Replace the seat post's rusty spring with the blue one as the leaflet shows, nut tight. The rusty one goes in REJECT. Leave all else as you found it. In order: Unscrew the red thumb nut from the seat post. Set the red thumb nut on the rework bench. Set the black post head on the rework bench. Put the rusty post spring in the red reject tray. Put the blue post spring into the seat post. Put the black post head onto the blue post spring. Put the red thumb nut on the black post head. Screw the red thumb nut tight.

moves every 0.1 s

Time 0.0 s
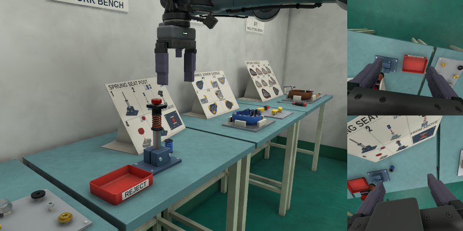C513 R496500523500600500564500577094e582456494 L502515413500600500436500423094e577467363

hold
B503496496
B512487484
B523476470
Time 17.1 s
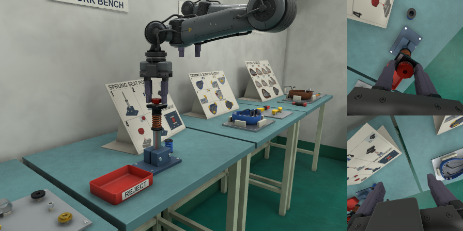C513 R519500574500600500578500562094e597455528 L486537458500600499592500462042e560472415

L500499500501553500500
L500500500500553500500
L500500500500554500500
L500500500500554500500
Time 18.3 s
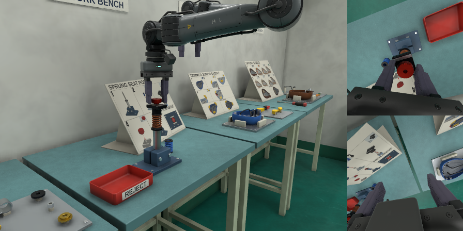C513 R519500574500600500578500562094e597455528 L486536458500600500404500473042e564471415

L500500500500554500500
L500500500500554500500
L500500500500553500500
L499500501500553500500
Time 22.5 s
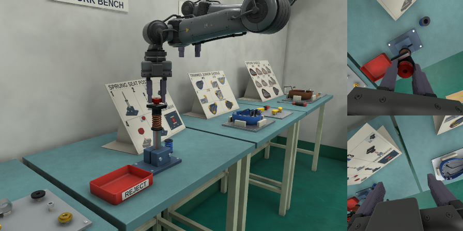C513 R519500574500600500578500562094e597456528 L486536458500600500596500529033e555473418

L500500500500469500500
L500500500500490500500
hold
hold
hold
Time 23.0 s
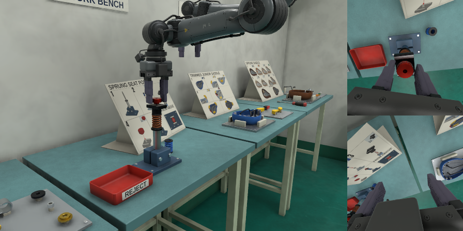C513 R519500574500600500578500562094e597456528 L486536458500600500584500554043e555473418

L500500500500523500500
L500500500500546500500
L500500499500554500500
L500500500500554500500
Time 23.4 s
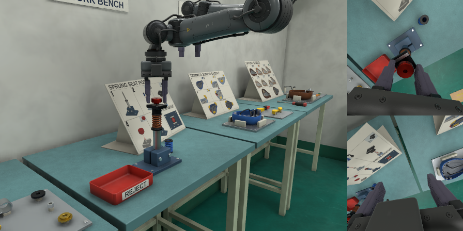C513 R519500574500600500578500562094e597456528 L486536458500600500600500502043e557472416

L500500501500553500500
L501500500501553500500
L501500500501554500500
L500500500500554500500
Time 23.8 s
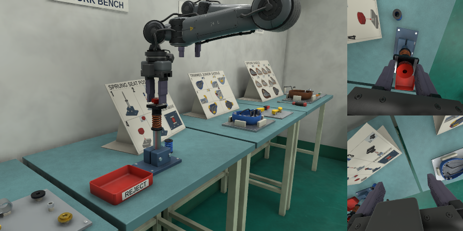C513 R519500574500600500578500562094e597456528 L486536458500600500576500435043e562471415

L499500500500553500500
L500500500500554500500
L500500500500554500500
L499500500500553500500
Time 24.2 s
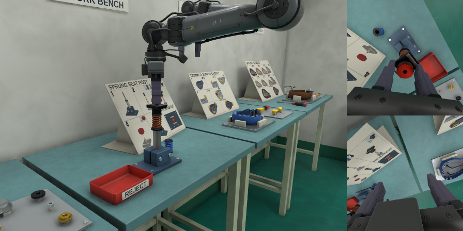C513 R519500574500600500578500562094e597456528 L486536458500600499494499400043e564471414

L500500500501554500500
L500500500501554500500
L500500500500554500500
L499499500500554500500
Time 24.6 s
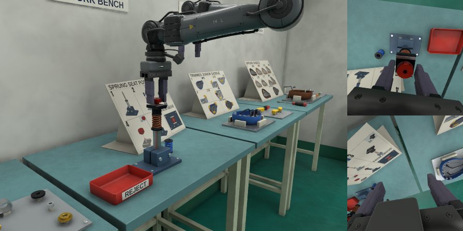C513 R519500574500600500578500562094e597456528 L486536458500600500422500437043e565471415

L500499500500553500500
L501500501500553500500
L500501500500554500500
L500500500500554500500
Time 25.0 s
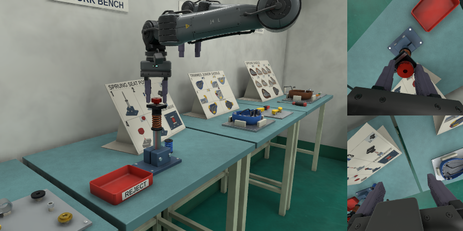C513 R519500574500600500578500562094e597456528 L486536458500600500401500514043e563471417

L500500500500554500500
L500500500500554500500
L500500500500554500500
L500500500500554500500
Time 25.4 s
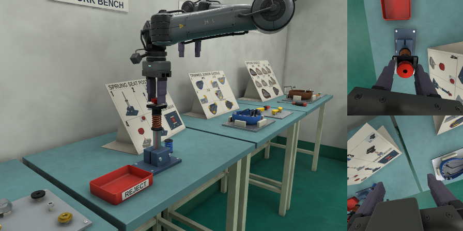C513 R519500574500600500578500562094e597456528 L486536458500600500443500582043e560472419

L500500500500554500500
L500500500500550500477
L500500500500532499500e497502505
L500500500500513499500
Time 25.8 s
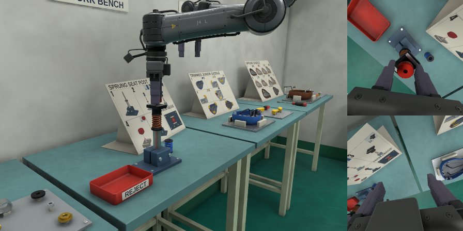C513 R519500574500600500578500562094e597456528 L486536458500600500509500600043e556473421

L501500501500503500500
hold
hold
hold
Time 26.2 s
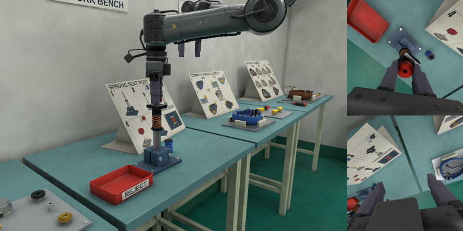C513 R519500574500600500578500562094e597455528 L486536458500600500512500599032e556473421

hold
hold
L500500500500477500500
L500500500500454500500
L500500500500446500500
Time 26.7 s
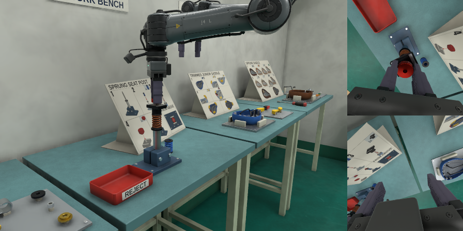C513 R519500574500600500578500562094e597455528 L486536458500600500468500595032e558472419

L500500500500445500500
L500500500500446500500
L500500500500446500500
L500500500500446500500
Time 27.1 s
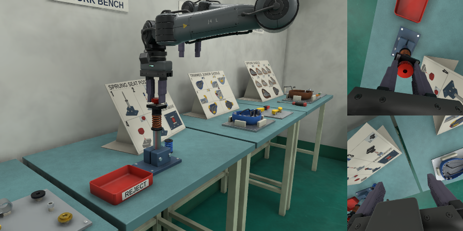C513 R519500574500600500578500562094e597455528 L486536458500600500408500540032e562471417

L500500500501446500500
L500500500501446500500
L500500500500446500500
L500500500500446500500
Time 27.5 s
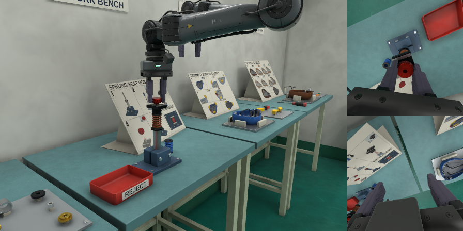C513 R519500574500600500578500562094e597455528 L486536458500600500409500459032e564471415

L500500500500446500500
L500500500500446500500
L500500500500446500500
L500500500500446500500
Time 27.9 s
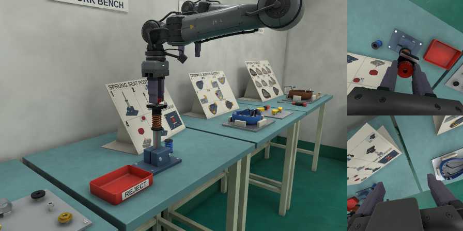C513 R519500574500600500578500562094e597455528 L486536458500600500468500405032e564471414

L500500500500446500500
L500500500500446500500
L500500500500446500500
L500500500500445500500
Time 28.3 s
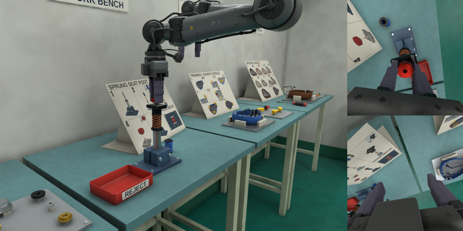C513 R519500574500600500578500562094e597455528 L486536458500600500549500413032e562471414

L500500500500445500500
L500500500500446500500
L500500500500446500500
L500500500500446500500
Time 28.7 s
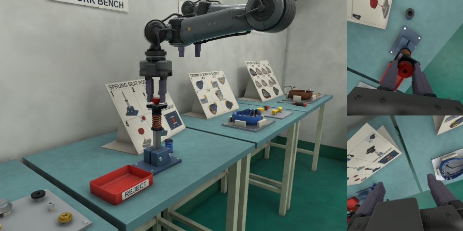C513 R519500574500600500578500562094e597455528 L486536458500600500597500478032e558472415

L500500500500446500500
L500500500500446500500
L500500500500450501511e494501504
L500500500500468501500
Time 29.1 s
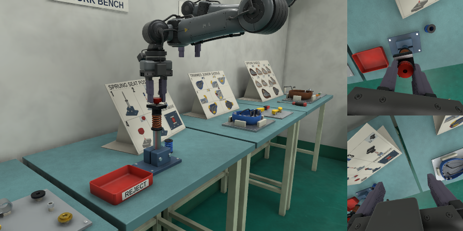C513 R519500574500600500578500562094e597456528 L486536458500600500586500551032e554473417

L500500500500489500500
hold
hold
hold
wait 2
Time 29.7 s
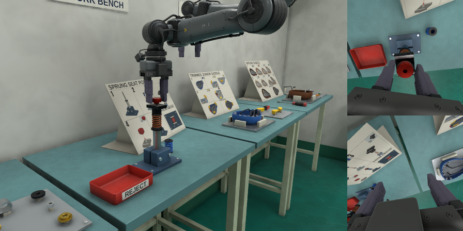C513 R519500574500600500578500562094e597456528 L486536458500600500584500554043e554473418

L500500500500523500500
L500500500500546500500
L500500500500554500500
L500500500500554500500
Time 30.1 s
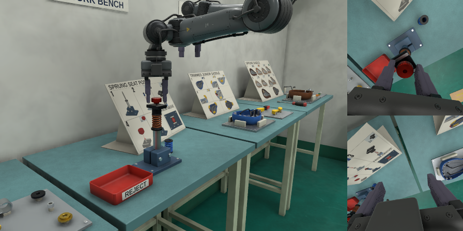C513 R519500574500600500578500562094e597456528 L486536458500600500600500502043e557472416

L500500500501554500500
L500500499501554500500
L501500500500554500500
L500499500500554500500
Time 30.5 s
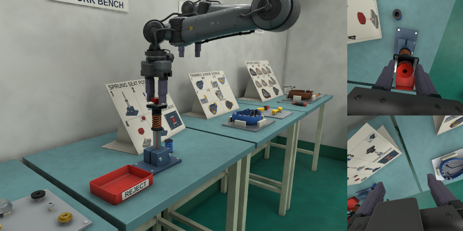C513 R519500574500600500578500562094e597456528 L486536458500600500576500435043e561471414

L500500500500553500500
L500500500500553500500
L500500500500554500500
L500500500501554500500
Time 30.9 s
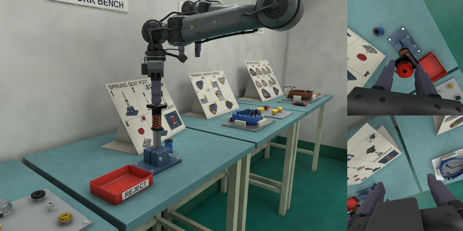C513 R519500574500600500578500562094e597456528 L486536458500600499494499400043e564471414

L500500500501554500500
L500500501500553500500
L499500501500553500500
L499500500500554500500
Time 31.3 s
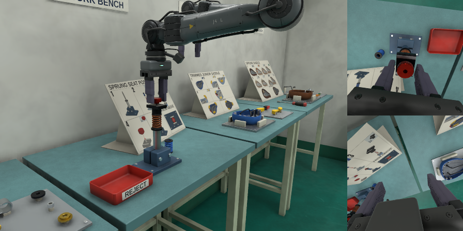C513 R519500574500600500578500562094e597456528 L486536458500600500423500437043e565471415

L500500500500554500500
L500500500500554500500
L500500500500554500500
L500500500500554500500
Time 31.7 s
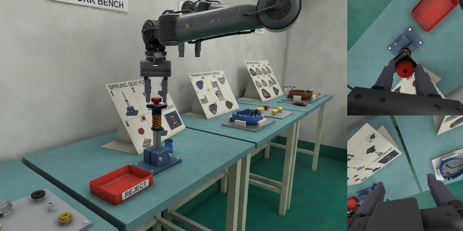C513 R519500574500600500578500562094e597456528 L486536458500600500401500514043e563471417

L500500500500554500500
L500500500500553500500
L500500500500554500500
L500500500500554500500
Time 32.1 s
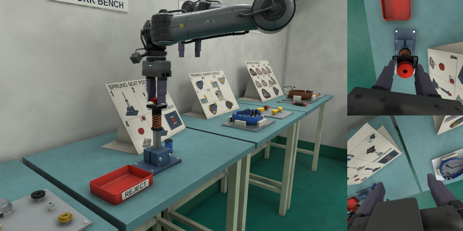C513 R519500574500600500578500562094e597456528 L486536458499600500444500583043e560472419

L500500500500553499500
L500500500500550499477
L500500500500533500500
L500500499500513500500
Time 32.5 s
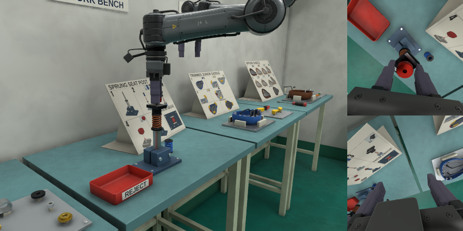C513 R519500574500600500578500562094e597456528 L486536458500600500509500600043e556473422

L501501500500503500500
Le503500497
hold
hold
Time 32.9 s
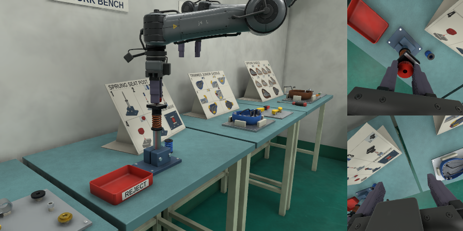C513 R519500574500600500578500562094e597456528 L486536458500600500512500599032e557473422

hold
hold
L500500500500477500500
L500500500500454500500
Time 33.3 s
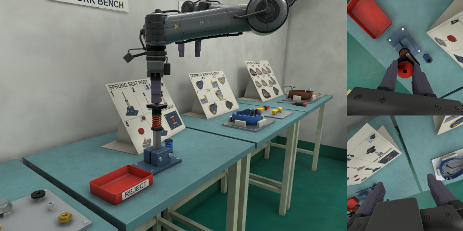C513 R519500574500600500578500562094e597456528 L486536458500600500488500599032e558473421

L501500500500446500500
L501500500500445499500
L501500500500445499500
L501500500500444500500
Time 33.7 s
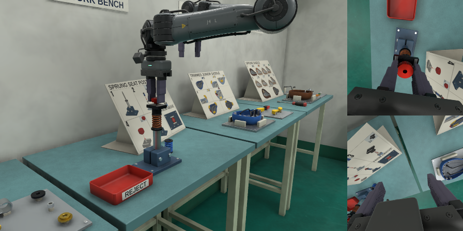C513 R519500574500600500578500562094e597456528 L486536458500600500419500559032e562472419

L500500500500445500500
L500500501500445500500
L500500501500445500500
L500500501501445500500
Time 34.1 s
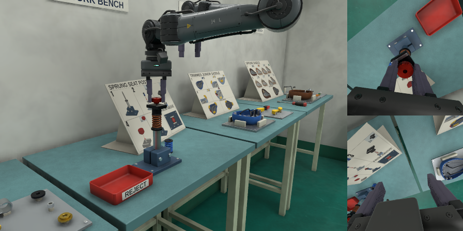C513 R519500573500600500578500562094e597456528 L486536458500600500402500479032e564471416

L500500501500445500500
L500500501500446500500
L500500501501446500500
L499500500501446500500
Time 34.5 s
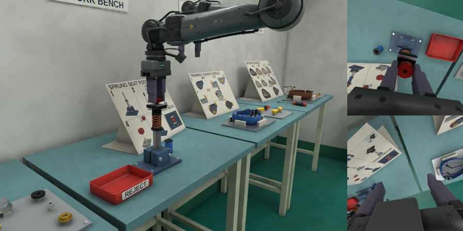C513 R519500574500600500578500562094e597456528 L486536458500600500450500413032e565471414

L499500500500446500500
L499500500500446500500
L499500500500446500500
L499500500500446500500
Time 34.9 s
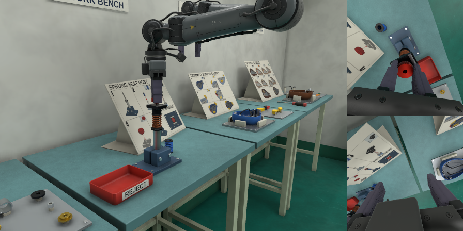C513 R519500574500600500578500562094e597456528 L486536458500600500530500405032e563471414

L499500500500445500500
L499500500500445500500
L500500500500446500500
L500500500500446500500
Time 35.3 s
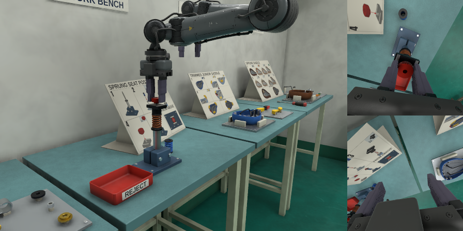C513 R519500574500600500578500562094e597456528 L486536458500600500591500458032e560472415

L500500500500447500500
L500500500499446500500
L500500499499446500500
L500499500500450500500e491500502
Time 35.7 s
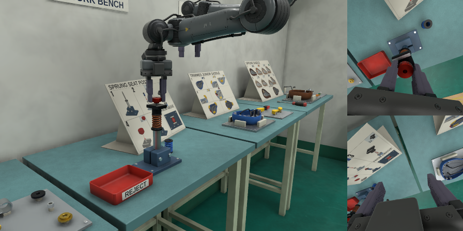C513 R519500574500600500578500562094e597456528 L486535458500600500592500538032e555473416

L500496500500469500500
L500493499500490500500e493499487
L500495499e497498490
Le500499497
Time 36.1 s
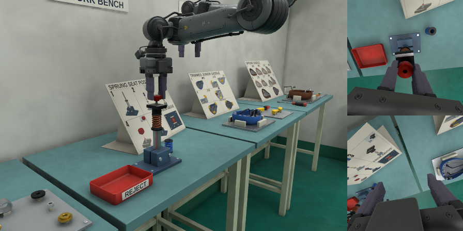C513 R519500573500600500578500562094e597456528 L486533458500600500584500554032e553473413

L500499501500500500500
hold
hold
hold
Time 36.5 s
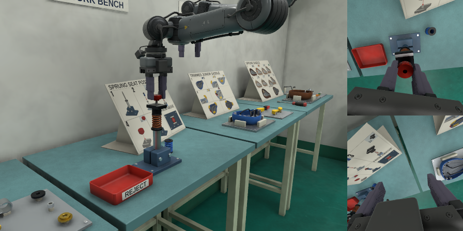C513 R519500574500600500578500562094e597456528 L486533458500600500584500554032e552473413

Le507499501
Le512498501
Le513498500
Le512499499
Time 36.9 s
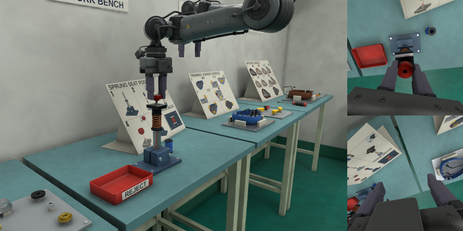C513 R519500574500600500578500562094e597455528 L486533458500600500584500554032e556472413

Le511499499
Le510499500
L500500501e509499501
L500497507e501500500
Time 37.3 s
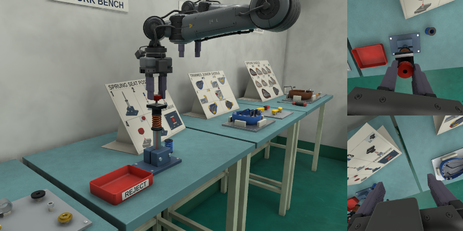C513 R519500574500600500578500562094e597456528 L486533458500600500584500554032e560471412

L501495517
L505496533
L510500545
L516504551
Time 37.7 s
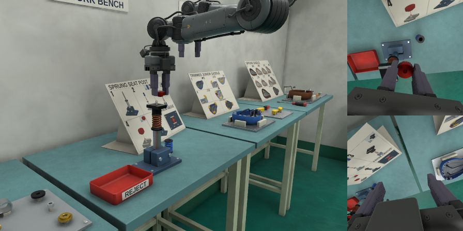C513 R519500574500600500578500562094e597456528 L489532474500600500584501554032e553472413

L521509549
L526516544
L529523539
L530531533
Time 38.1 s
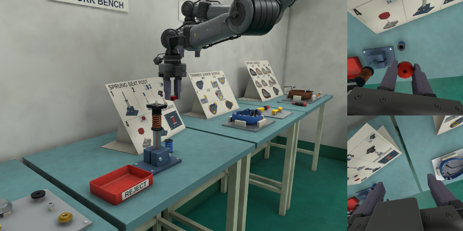C513 R519500574500600500578500562094e597456528 L499539491500600500584500554032e549473422

L528537527
L524543520e520497526
L521547515e516496524
L516550510e507497520
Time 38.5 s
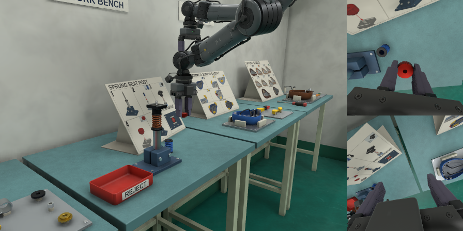C513 R519500574500600500578500562094e597455528 L511561502500600500584500554032e557472434

L512552507e497498518
L507551503e488499517
L505549502e482498521
L502540500
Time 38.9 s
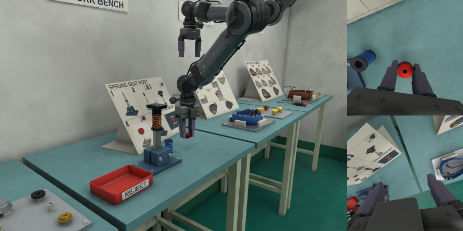C513 R519500574500600500578500562094e597456528 L514583503500600500584500554032e552471443

L500529500
L499520499
L499514499500500500512
L500507499
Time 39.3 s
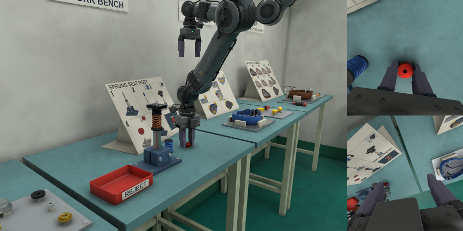C513 R519500574500600500578500562094e597456528 L514591503500600500584500554032e545470451

L500502500
hold
hold
hold
hold
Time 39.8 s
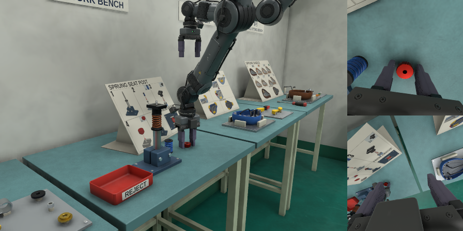C513 R519500574500600500578500562094e597456528 L514591503500600500584500554044e545469451

hold
L500489500
L499476499500502500529
L498467496500508500500
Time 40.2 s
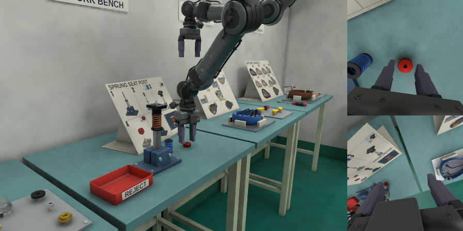C513 R519500574500600500578500562094e597456528 L514584503500600500586500552044e549471447

L496462493500514500500
L493459489500517500500
L491460485500518500500
L488462482500518500500
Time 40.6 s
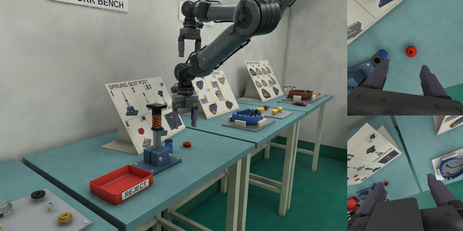C513 R519500574500600500578500562094e597456528 L511569499500600500595500532067e555473432

L487463480500518500500
L486464478499518500500
L485465477499518500500
L484466476500519500500
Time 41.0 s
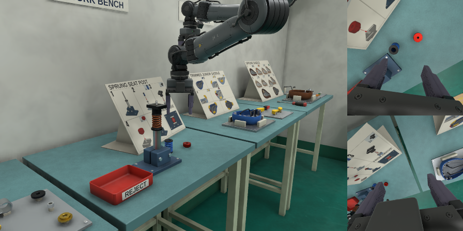C513 R519500574500600500578500562094e597456528 L504551488500600500600500502073e555473418

L484467475500519500500
L484469474499518500500
L483469473499517500500
L482471473500517499500
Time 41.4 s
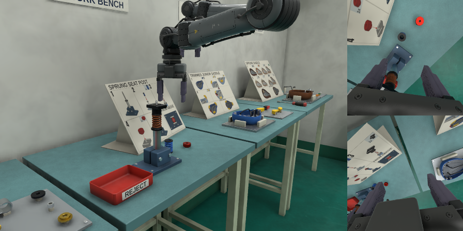C513 R519500574500600500578500562094e597456528 L497537476500600500597500475073e558471411

L482473472500518499500
L481475470500518500500
L480480469500517500500
L482493472499516500500
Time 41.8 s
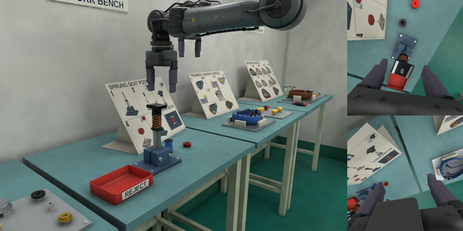C513 R519500574500600500578500562094e597456528 L489528463500600501587500450073e565471414

L486508478499514500500
L491523486500510500500
L496532495500507500500
L499529499
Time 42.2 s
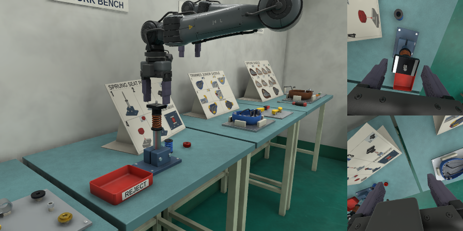C513 R519500574500600500578500562094e597456528 L486538458501600500578499438073e565471416

L500520499500501501469
L500510500500501501500
L501503501500502500500
L500500501500502500500
